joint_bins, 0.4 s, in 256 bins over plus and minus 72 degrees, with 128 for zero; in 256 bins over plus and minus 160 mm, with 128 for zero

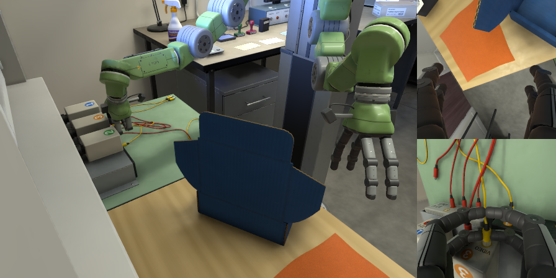R joints -12 40 12 40 114 121 58, 632 -182 85, -1 -42 -91, -1 91 -42, 0, tips 19 -7 131, 18 5 132, -18 11 129, -18 -11 129. L joints 50 -27 72 82 128 138 137, 349 519 220, 22 26 -94, -48 -81 -34, 126, tips 18 74 147, 18 -74 147, -18 -74 147, -18 74 147. Torso joints 714. Base. Camera 838 743 619, -44 -71 -55, -84 54 -2

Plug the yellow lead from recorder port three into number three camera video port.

127 120 134 134 124 134 123 0 128 128 128 128 128 128 128 128 128 128 128 128 129 127 128 129 128 128 127 255 128 128 128 128 128 128 128 128 128 128 128 128 128 128 128 128
